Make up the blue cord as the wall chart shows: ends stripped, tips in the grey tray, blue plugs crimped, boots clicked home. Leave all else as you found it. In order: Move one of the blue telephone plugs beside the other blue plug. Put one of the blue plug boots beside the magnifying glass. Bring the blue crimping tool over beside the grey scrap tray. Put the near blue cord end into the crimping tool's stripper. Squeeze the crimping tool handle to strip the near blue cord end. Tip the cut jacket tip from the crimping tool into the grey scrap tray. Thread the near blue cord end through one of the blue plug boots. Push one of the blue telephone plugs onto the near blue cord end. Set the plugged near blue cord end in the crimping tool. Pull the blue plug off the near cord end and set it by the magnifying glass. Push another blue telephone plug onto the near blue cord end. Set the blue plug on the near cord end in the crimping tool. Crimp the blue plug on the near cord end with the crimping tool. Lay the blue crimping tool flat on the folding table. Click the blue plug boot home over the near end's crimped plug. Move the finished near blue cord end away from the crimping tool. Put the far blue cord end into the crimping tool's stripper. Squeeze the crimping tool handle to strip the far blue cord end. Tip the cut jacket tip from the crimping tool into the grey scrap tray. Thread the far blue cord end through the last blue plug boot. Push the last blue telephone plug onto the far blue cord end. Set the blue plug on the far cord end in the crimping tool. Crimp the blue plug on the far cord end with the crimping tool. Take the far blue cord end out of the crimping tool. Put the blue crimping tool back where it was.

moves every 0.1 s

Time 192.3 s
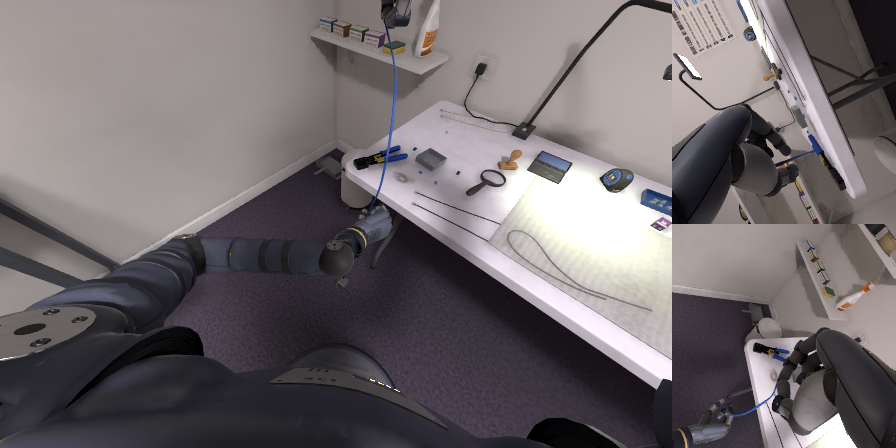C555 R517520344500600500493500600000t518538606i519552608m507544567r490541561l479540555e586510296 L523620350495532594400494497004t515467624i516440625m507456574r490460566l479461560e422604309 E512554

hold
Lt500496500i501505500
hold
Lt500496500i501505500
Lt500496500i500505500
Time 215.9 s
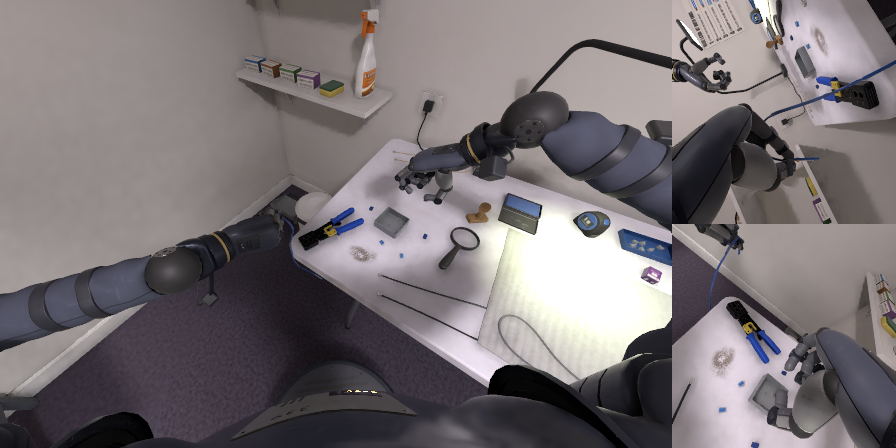C552 R545586342500600500417500556013t517527607i517567608m506544574r490540566l479539560e628554284 L462600339500532595400494502000t514460624i517448625m507455563r490457556l478458551e368572259 E494552

hold
Rt501497504i499504506m500500504r500500501
Rt501488513i499516515m499502519r499499514l501498505
Rt502476517i501529516m498522542r498511539l501500525
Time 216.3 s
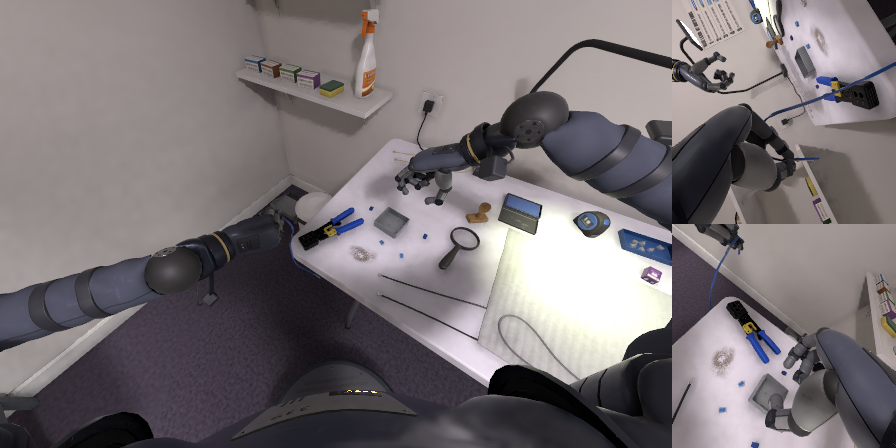C552 R545586342500600500417500556027t518519617i516579620m505544589r490538576l480538564e628554284 L462600339500532595400494502000t514460624i517448625m507455563r490457556l478458551e368572259 E494552

Rt498469511i503531508m498555544r496541552l497523545
Rt499474503i505519501m499552527r498565537l491557538
Rt497486499i503508499m500536507r500547514l492561514
Rm500516500r501525500l497535497
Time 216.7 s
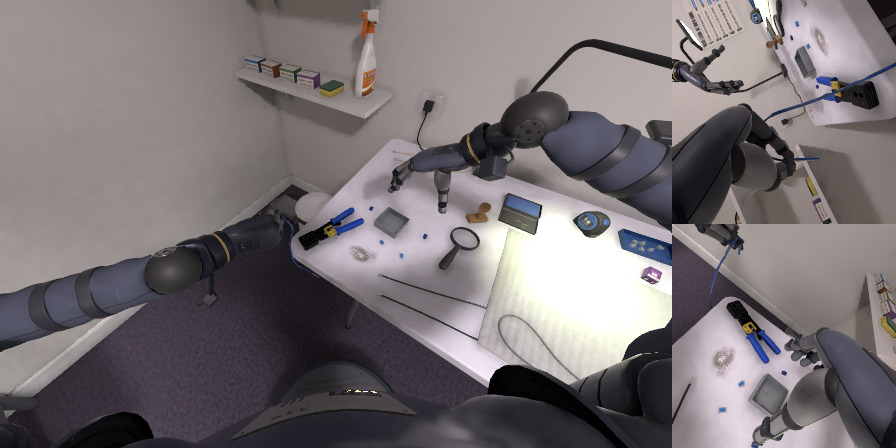C552 R545586342500600500417500556096t516489623i521606624m504601626r488599623l471596607e628554284 L462600339500532595400494502000t514460624i517448625m507455563r490457556l478458551e368572259 E494552

Rr500510498l501512495
Rt499499500l501506497
Rl500504498
Rr500501500l499503499
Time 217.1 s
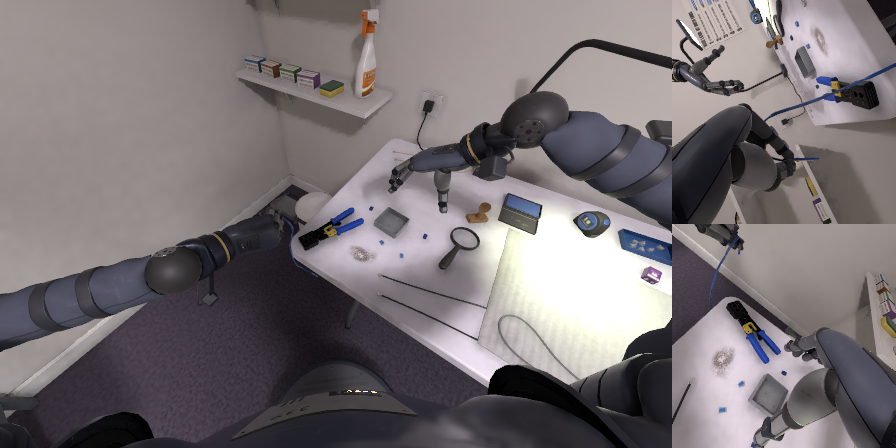C552 R544586342500600500417500556096t515488623i521604625m504606626r487607621l472604603e628554284 L462600339500532595400494502000t514460624i517448625m507455563r490457556l478458551e368572259 E494552

hold
hold
hold
hold
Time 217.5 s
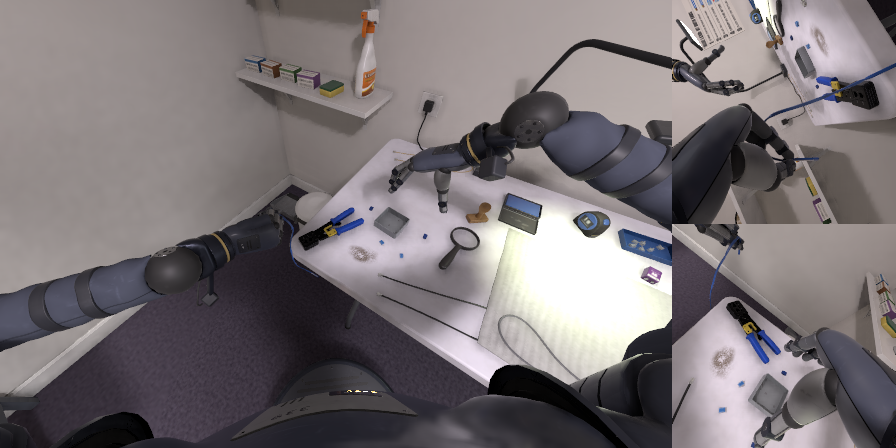C552 R544586342500600500417500556096t515488623i521604625m504606626r487607622l472603603e628554284 L462600339500532595400494502000t514460624i517448625m507455563r490457556l478458551e368572259 E494552

hold
R499501501t500503501i500499501r500499500l500499501 L500500500500501500500
R491509507500503500500t500507502i500495501m500495500r500495500l500497502 L503502503498505501500
R483518513500506500500r500495500 L505504506497509501500
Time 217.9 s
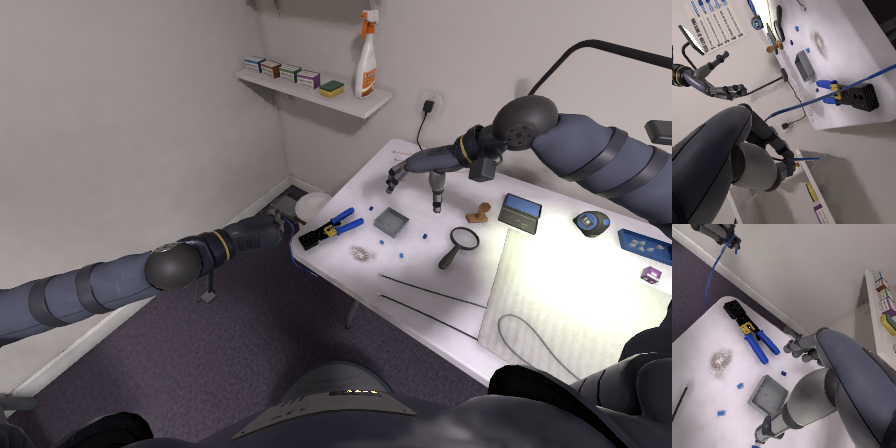C552 R542589345500600500419500558094t515493624i521601625m504603626r487603622l472601604e627555286 L463600340504534594400493507000t514460624i517448625m507455563r490457556l478458551e367571260 E494552

R480522516500507500500r500495500 L506504508497512501500
R480521517500507500500m500501500 L507504509496512501500
R480521516500507500500t500505501i500497501m500499500 L507503508496512501500
R480521516501507500500t500499500i501500500m500500499 L508503507496512501500
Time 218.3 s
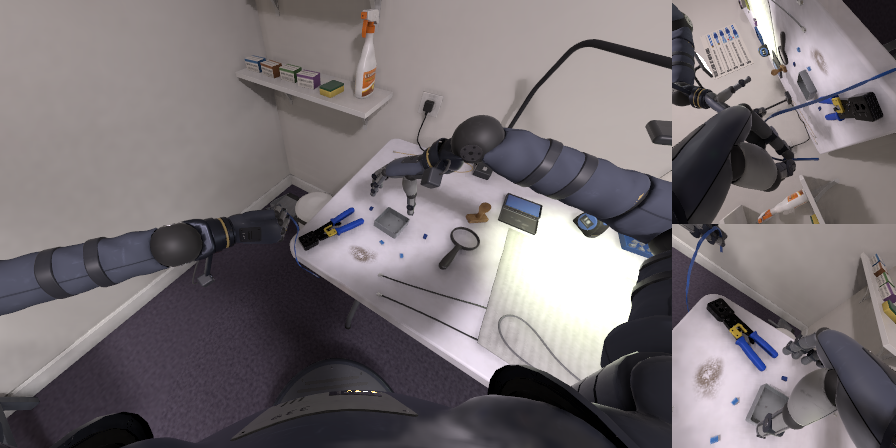C552 R533598352500600499425500567088t515497625i521598626m504601626r487600622l472599605e621559295 L467602343520539590404493525000t514460624i517448625m507455563r490457556l478458551e368562266 E494552

R480521516501507500500t500503501i500498500m500498500 L507503508496512501500
R480521516501507500500t500506501i500497500m500498500 L507504508496512501500
R481521516500507500500 L506504509497512501500
R481522516500507500500 L506504509496511501500
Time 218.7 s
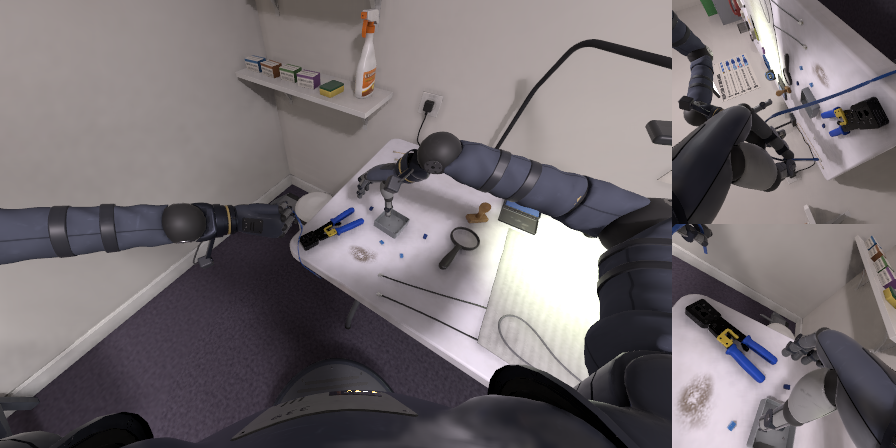C552 R525608359500600499433501574080t515502626i521595626m504599625r487600622l472599605e613564303 L470604346536543583410493543000t514460624i517448625m507455563r490457556l478458551e373543277 E494552

R480521516501507500500t500493498i500504499 L506504509496511501500
R480521515501506500500 L507504508496512502500
R481522515501506500500e479510514 L510505508496512502500e526481524
R482522515501507500500 L514507509496512502500e524493523
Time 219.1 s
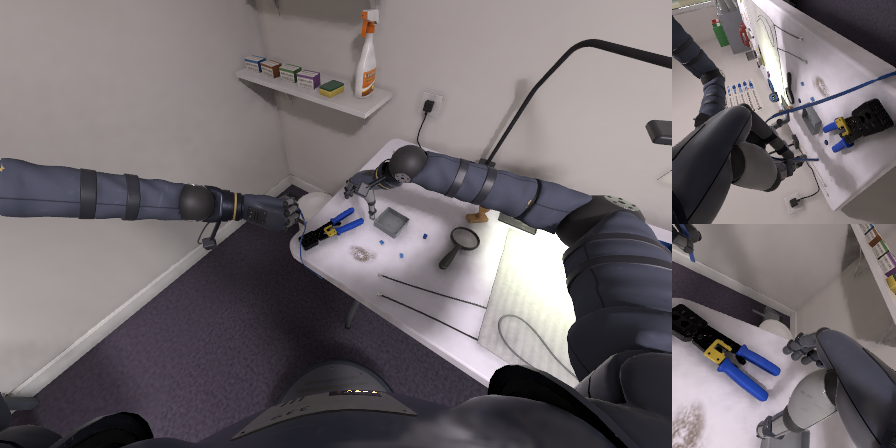C552 R516617366500600500441500581089t515495624i521599625m504599625r487600622l472599605e604569310 L475606350549549573419494558000t514460624i517448625m507455563r490457556l478458551e384530289 E494552

R483522514500507500500 L517509510496513501500e526500525
R485521512500506500500 L520510512496513501500e528504526
R490518508 L523510512496513501500e529507525
R495516503 L523510511496513501500e529512524
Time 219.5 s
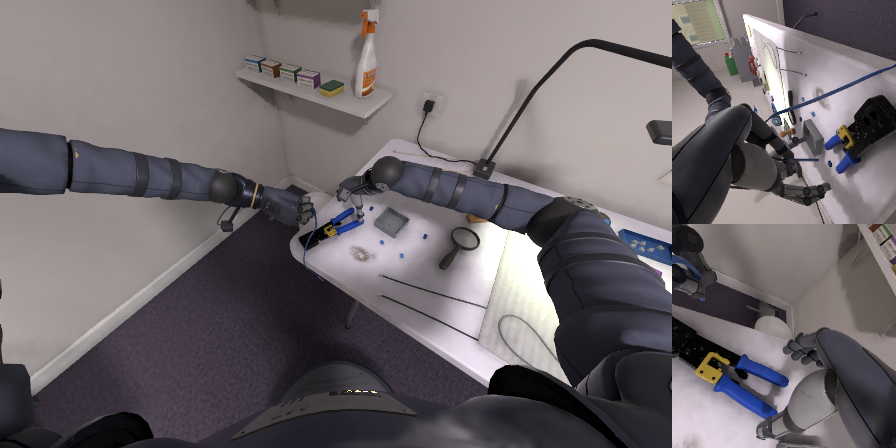C552 R511626370500600500446501584089t515494624i521599625m504599625r487600622l472599605e596574313 L484611354561554558432497574000t514460624i517448625m507455563r490457556l478458551e397531300 E494552

R499515501 L522510510497513501500e527515521
R499515500 L520511510497512501500e526516518
R499516500 L516512508497509501500e520519514
R500516500 L511512505498506501500e512519509
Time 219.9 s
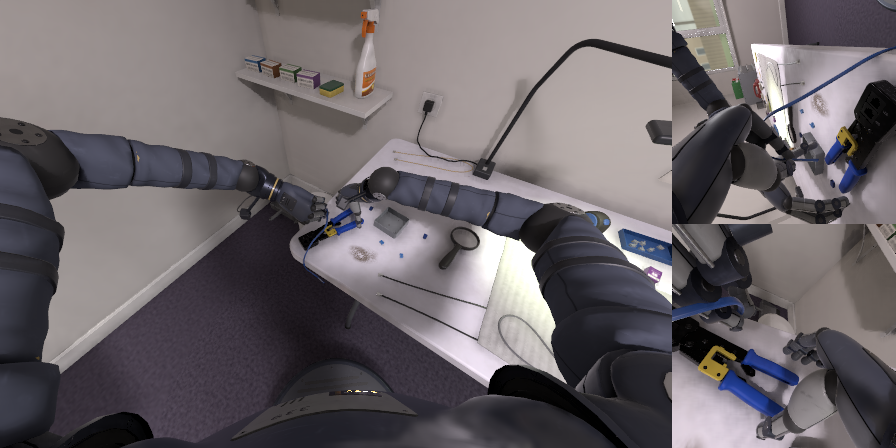C552 R510633370500600500446500584089t515494624i521599625m504599625r487600622l472599605e595577313 L492616357568557545445500584000t514460624i517448625m507455563r490457556l478458551e407538308 E494552

R500512500 L506511503e506515505
R500509499 L503511501e501514502
R500508499 L501512500e499514501
R500508500 L500512500e498513500
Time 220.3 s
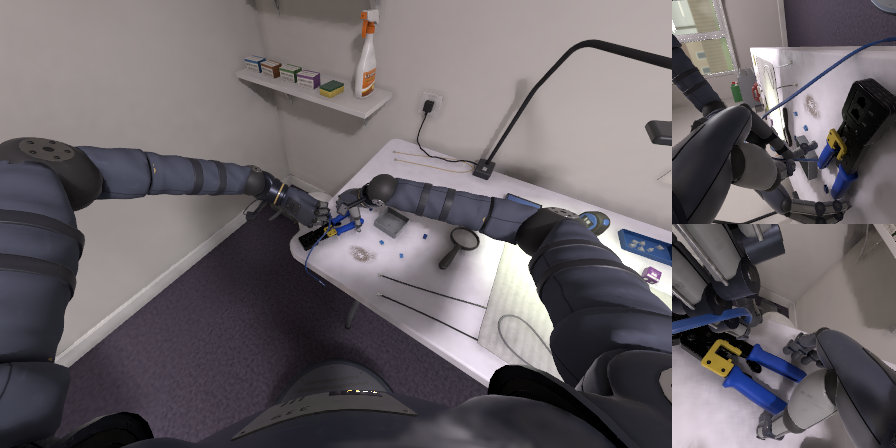C552 R510638370500600500446500584089t515494624i521599625m504599625r487600622l472599605e594580312 L494621358569557544446500584000t514460624i517448625m507455563r490457556l478458551e409545309 E494552

L500507500
R500502500
hold
L500500500
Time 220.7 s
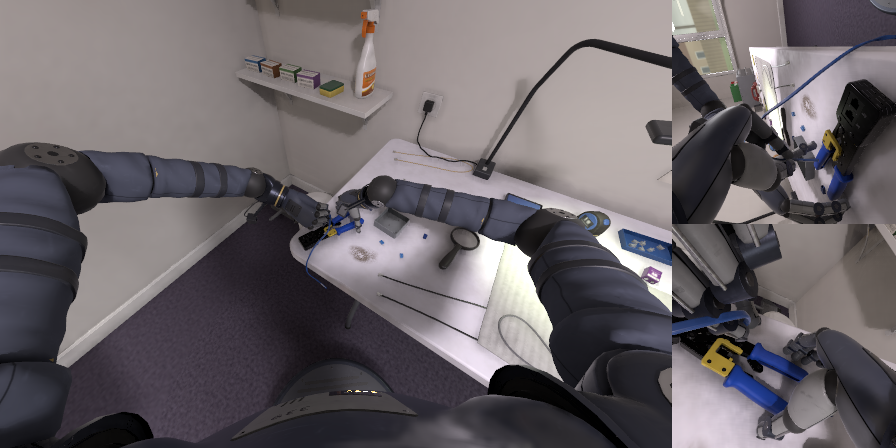C552 R510638370500600500446500584089t515494624i521599625m504599625r487600622l472599605e594580312 L494622358569557544446500584000t514460624i517448625m507455563r490457556l478458551e408547309 E494552

hold
Lt502490497i501511496
Lt503485495i503516494
Li503517493
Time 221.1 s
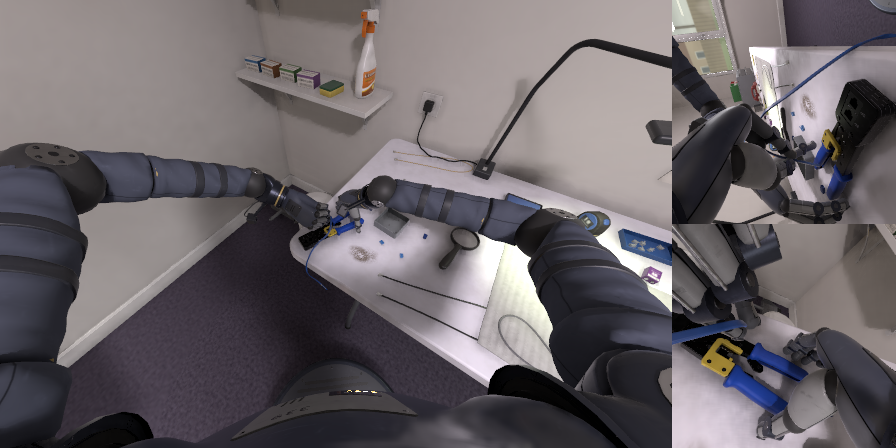C552 R510638370500600500446500584089t515494624i521599625m504599625r487600622l472599605e594580312 L494622358569557544446500584000t513458623i524451625m507455563r490457556l478458551e409547309 E494552

Lt503485494
hold
hold
hold
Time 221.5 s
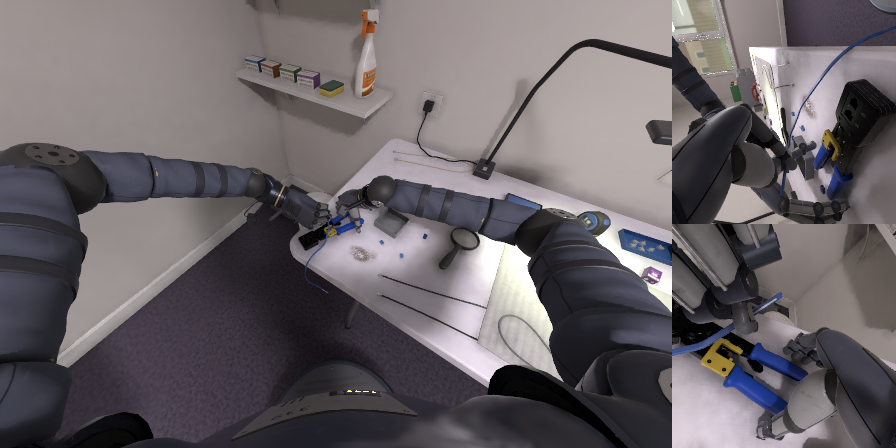C552 R510638370500600500446500584089t515494624i521599625m504599625r487600622l472599605e594580312 L494622358569557544446500584000t509447618i519463619m507455563r490457556l478458551e409547309 E494552

Lt508494499i501505498
Lt507493498i501505497
hold
Lt508492497i501506497
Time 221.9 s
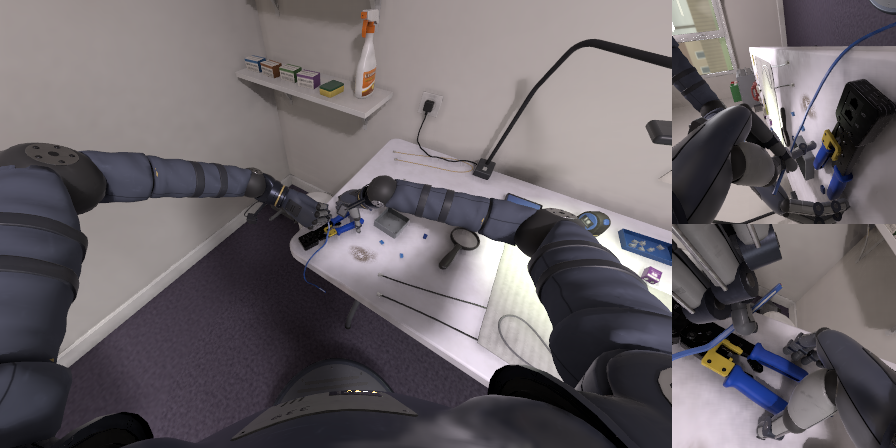C552 R510638370500600500446500584089t515494624i521599625m504599625r487600622l472599605e594580312 L494622358569557544446500584000t509448619i520464619m507455563r490457556l478458551e409547309 E494552

hold
hold
Lt507498501i500499501m500500501
Lm500500502r500501501l501501501
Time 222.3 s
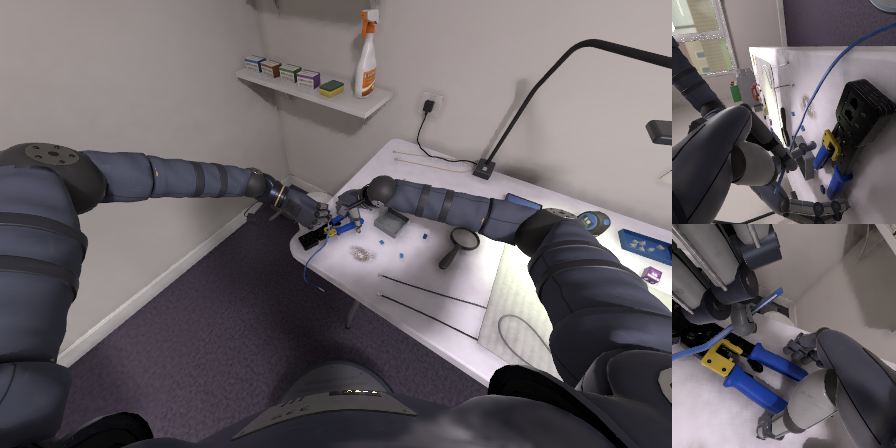C552 R510638370500600500446500584089t515494624i521599625m504599625r487600622l472599605e594580312 L494622358569557544446500584000t509447619i519462620m507455563r490457556l478458551e409547309 E494552

Lt506501502i499497501m500501502r500501502
Lt506507504i498492503m500501504r500501503l501501503
Lt507508505i498491504m500502506r500501504l501501504
Lt507509505i498489504m500501507r500501505l501501504
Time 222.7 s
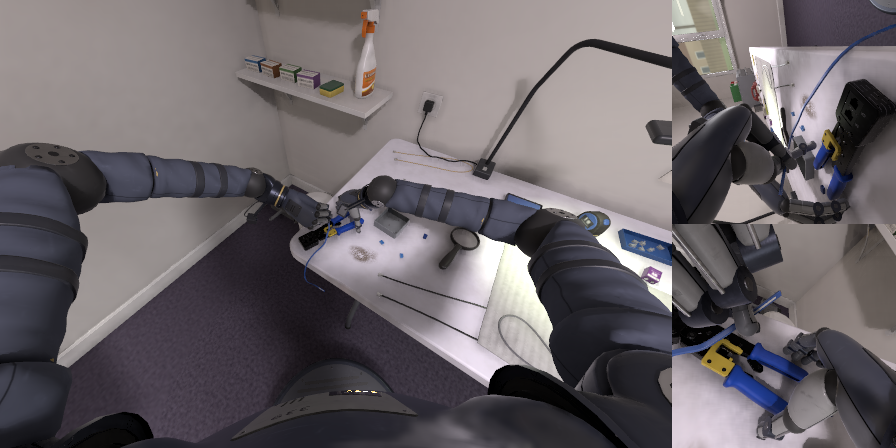C552 R510638370500600500446500584089t515494624i521599625m504599625r487600622l472599605e594580312 L494622358569557544446500584000t507448620i519461621m507456566r490459561l479460555e409547309 E494552

Lt508510504i498488504m500501507r500501505l500501504
hold
Lt510487494i502509495m500501500r500500498l500500498
Lm500500497
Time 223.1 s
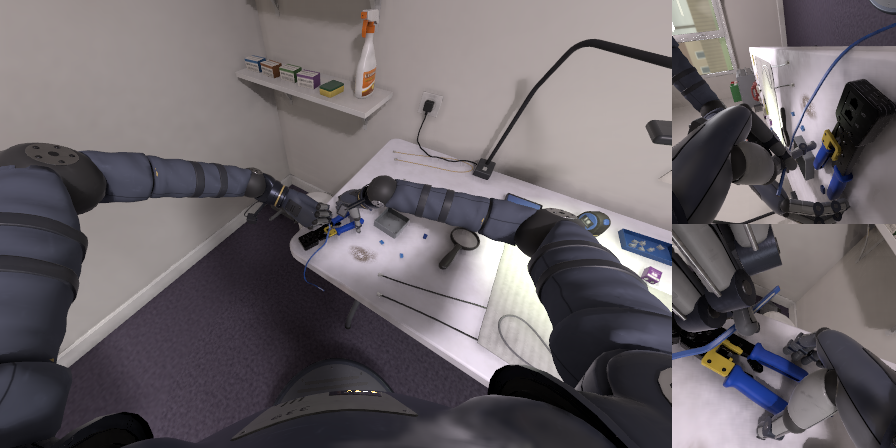C552 R510638370500600500446500584089t515494624i521599625m504599625r487600622l472599605e594580312 L494622358569557544446500584000t508447620i519463619m506456569r490459562l478460556e409547309 E494552

hold
Lm500500497r500500497l501499498
Lm500500497l501499498
Lm500500497r500499497l500499498
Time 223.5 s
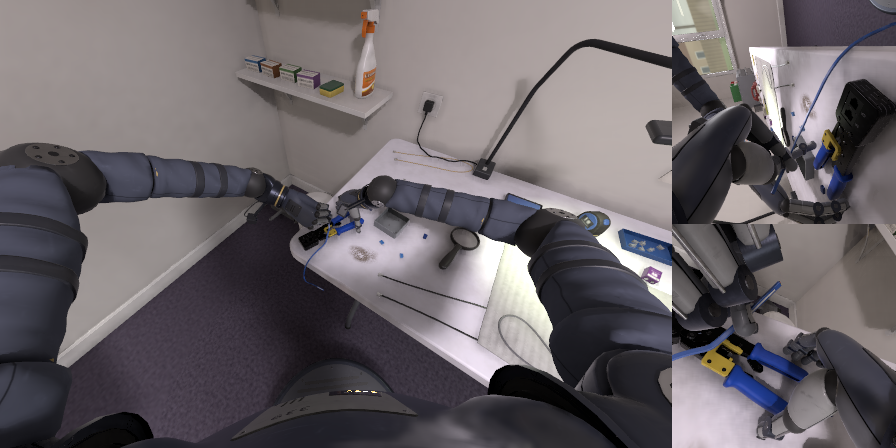C552 R510638370500600500446500584089t515494624i521599625m504599625r487600622l472599605e594580312 L494622358569557544446500584000t508447619i519464619m506454567r490459559l479459553e409547309 E494552

Lm500500497r500499497l500500498
Lm500500497l500499498
Lr500499498
hold
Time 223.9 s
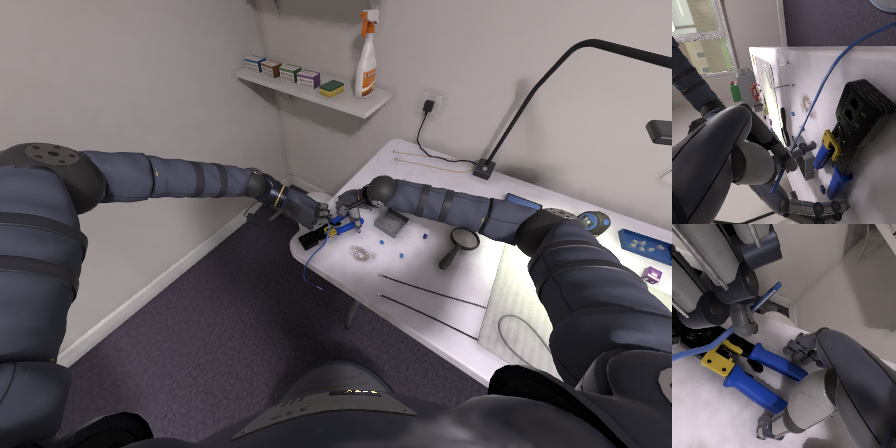C552 R510638370500600500446500584089t515494624i521599625m504599625r487600622l472599605e594580312 L494622358569557544446500584000t508447619i519464619m506454565r490458556l478458551e409547309 E494552

Lm500501498r500499499
hold
hold
hold
